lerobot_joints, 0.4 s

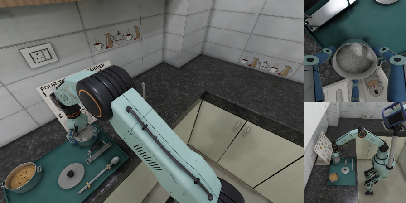R joints -8 40 75 -2 57 -24, 577 82 52, -1 -1 -100, 84 54 -1, 103, tips 0 -61 146, 51 29 147, -51 30 147. Torso joints 260. Base. Camera 31 149 656, 51 -55 -67, -73 -68 0
{"j1.pos": -8.0, "j2.pos": 39.9, "j3.pos": 75.1, "j4.pos": -1.9, "j5.pos": 56.9, "j6.pos": -23.6, "grip.pos": 72, "thumb_x.pos": 0.0, "thumb_y.pos": -60.6, "thumb_z.pos": 146.5, "index_x.pos": 50.6, "index_y.pos": 28.7, "index_z.pos": 146.7, "middle_x.pos": -51.3, "middle_y.pos": 29.9, "middle_z.pos": 146.7, "t1.pos": 259.9, "forward.pos": 0.0, "left.pos": 0.0, "turn_left.pos": 0.0}

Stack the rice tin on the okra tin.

{"j1.pos": -8.0, "j2.pos": 39.9, "j3.pos": 75.1, "j4.pos": -1.9, "j5.pos": 57.0, "j6.pos": -23.6, "grip.pos": 59, "thumb_x.pos": 0.0, "thumb_y.pos": -34.3, "thumb_z.pos": 144.8, "index_x.pos": 15.4, "index_y.pos": 8.7, "index_z.pos": 139.6, "middle_x.pos": -16.0, "middle_y.pos": 9.8, "middle_z.pos": 139.6, "t1.pos": 259.9, "forward.pos": 0.0, "left.pos": 0.1, "turn_left.pos": 0.0}
